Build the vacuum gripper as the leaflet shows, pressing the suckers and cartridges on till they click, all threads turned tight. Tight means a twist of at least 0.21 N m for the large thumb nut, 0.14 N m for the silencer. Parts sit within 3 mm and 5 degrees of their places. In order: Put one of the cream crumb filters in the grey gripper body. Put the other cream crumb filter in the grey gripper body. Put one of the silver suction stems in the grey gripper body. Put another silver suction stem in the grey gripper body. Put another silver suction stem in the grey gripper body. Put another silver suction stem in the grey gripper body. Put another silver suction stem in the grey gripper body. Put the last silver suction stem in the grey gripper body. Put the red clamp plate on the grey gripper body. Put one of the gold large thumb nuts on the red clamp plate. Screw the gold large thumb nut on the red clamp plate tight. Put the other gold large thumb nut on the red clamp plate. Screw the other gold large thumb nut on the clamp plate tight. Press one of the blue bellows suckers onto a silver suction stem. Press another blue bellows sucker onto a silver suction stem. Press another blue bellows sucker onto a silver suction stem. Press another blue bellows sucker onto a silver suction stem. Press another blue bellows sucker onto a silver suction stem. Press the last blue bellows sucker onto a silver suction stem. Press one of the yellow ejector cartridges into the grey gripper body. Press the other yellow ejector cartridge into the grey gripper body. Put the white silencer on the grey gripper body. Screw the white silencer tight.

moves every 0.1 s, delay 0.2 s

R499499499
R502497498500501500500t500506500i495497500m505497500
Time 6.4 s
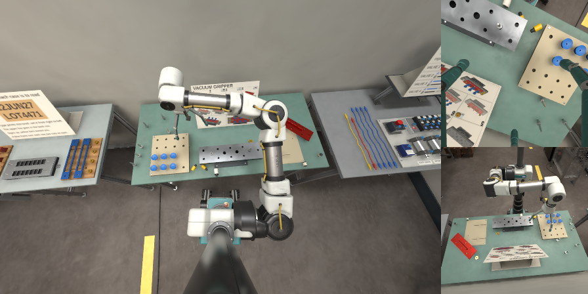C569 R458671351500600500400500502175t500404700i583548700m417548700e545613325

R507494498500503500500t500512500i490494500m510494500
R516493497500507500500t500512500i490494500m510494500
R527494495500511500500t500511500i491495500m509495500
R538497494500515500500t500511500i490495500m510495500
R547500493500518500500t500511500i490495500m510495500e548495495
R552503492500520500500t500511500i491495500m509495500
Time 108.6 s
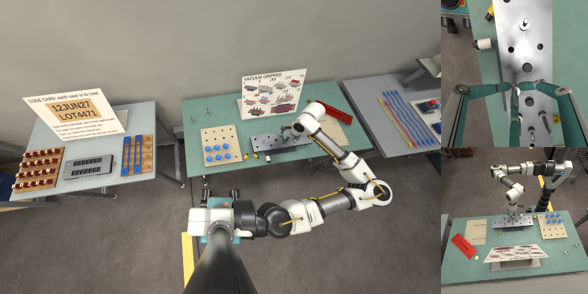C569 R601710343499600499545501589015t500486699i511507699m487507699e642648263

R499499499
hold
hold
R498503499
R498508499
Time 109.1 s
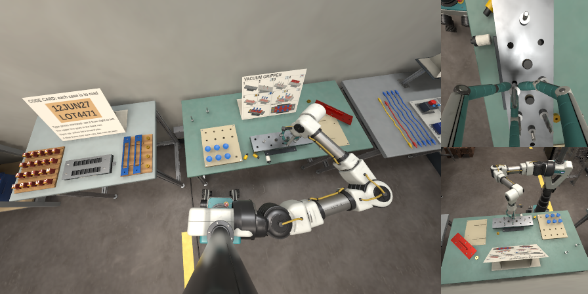C569 R602711343500600500545500589015t500486699i511507699m487507699e642648262

R498511499
R498511499
R498511499
R499511499
R499509498
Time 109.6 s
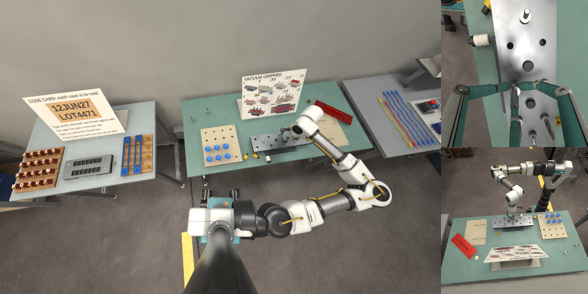C569 R601714343500600500545500589015t500487699i511507699m487507699e642649262

R499505499501500500500t499509497i488491495m513493495
hold
hold
hold
Rt499507498i490494496m510495496
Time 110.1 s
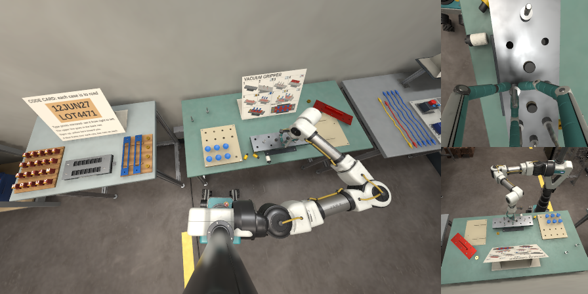C569 R601718344500600501545500589015t500487699i512507699m488508699e642650261

Rt500502499i497498499m503498499
Rt500499500i501500500m499500500
Rt500499500i501501500m499501500
Rt500498500i502501500m499501500
Rt500498500i502501500m498501500
Rt500494500i505503500m495502500
Ri505503500m495502500
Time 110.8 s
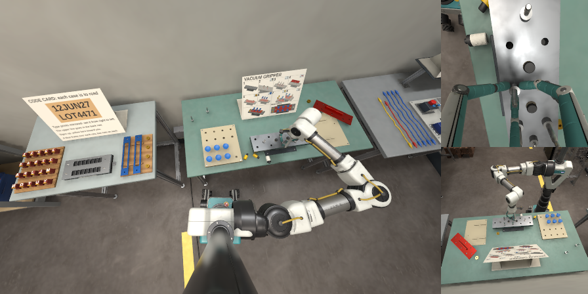C569 R601718344500600501545499589019t500484699i514508699m486509699e642650261

Rt500495500
Ri502501500
R499497499
R499490499
R499481498
R498472496
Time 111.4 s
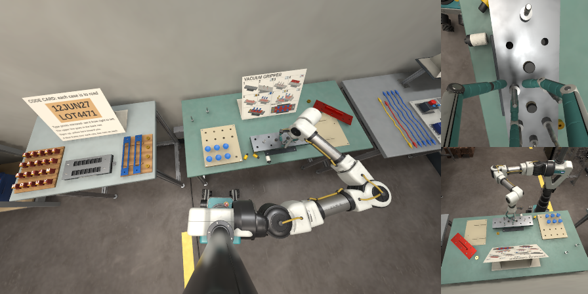C569 R601718344500600501545499589032t500477699i519511699m481511699e642650261

R497466493
R490461491500501500500
R481460493t500499500i501501500m499501500
R465463501499502501500
R452468512499502501500
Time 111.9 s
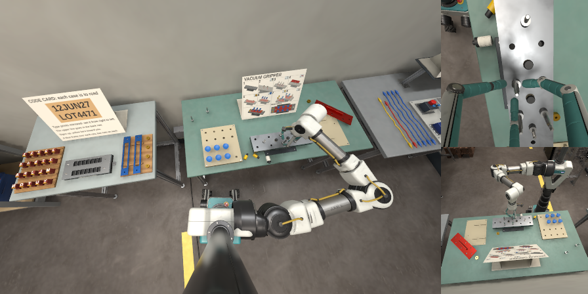C569 R601707342500600501545499589032t500477699i519511699m481511699e642648261

R442475522499503502500
R437482528499503502500
R435488532500503503500
R435493534500503503500
R435497536500503503500
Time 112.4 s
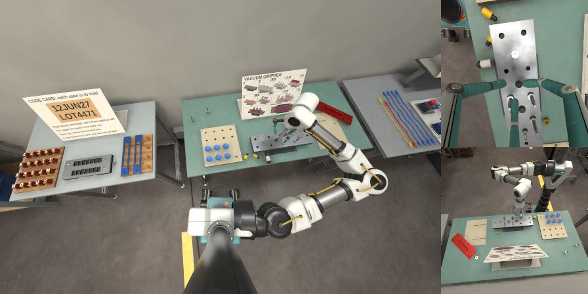C569 R583696347498600500548501588034t500476699i520512699m480512699e637643275

R436499537500503502500
R437502538500503502500
R437503538500503502500
R437505538500503502500e457477541
R437506538501503502500e454476538
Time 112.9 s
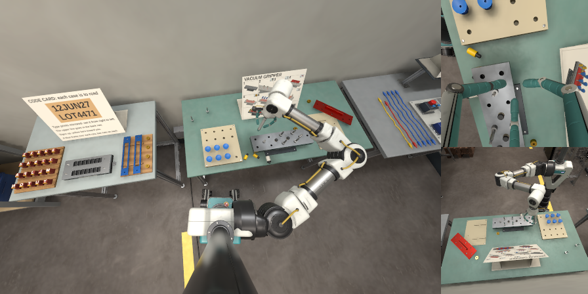C569 R557694362495600499552503586034t500476699i520512699m480512699e623641298

R439506539501503502500
R439507539501503503500
R440509540501503503500
R440511540501503502500
R439511540501503502500e441507531
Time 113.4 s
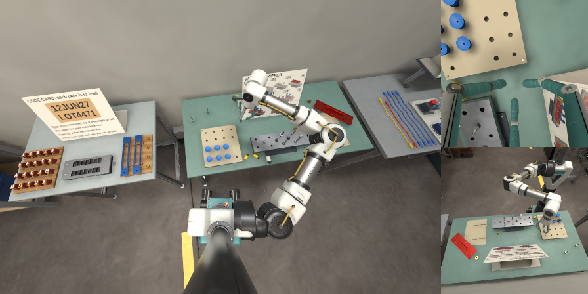C569 R533696377492600499555505583034t500476699i520512699m480512699e604634315

R439512539500503502500e437507528
R440513539500503502500e433508525
R440515539501503502500e430512522
R441517539501503502500e425514518
R442519539501503502500e417515514
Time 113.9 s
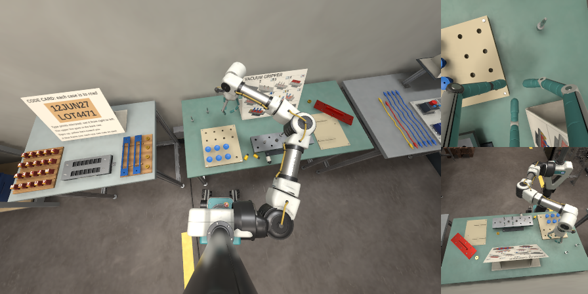C569 R509701393490599498558508581034t500476699i520512699m480512699e579636327

R446520536501503502500
R451521532
R463520524501502501500
R474519516
R486513508
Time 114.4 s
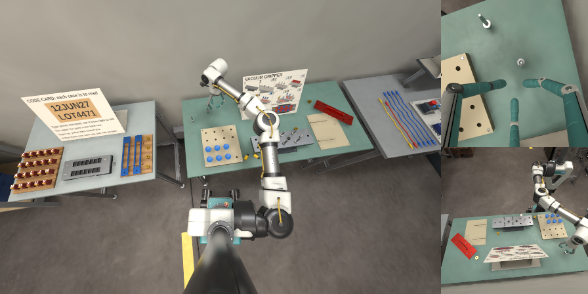C569 R487709409487599498561510579034t500476699i520512699m480512699e546642332

hold
hold
hold
hold
hold
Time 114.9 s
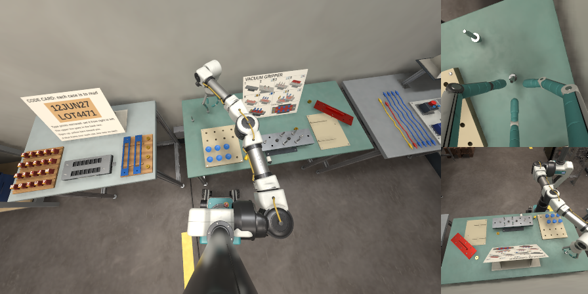C569 R481715414486599498562510578034t500476699i520512699m480512699e530645331

hold
R500499496
R500499495
hold
hold
hold
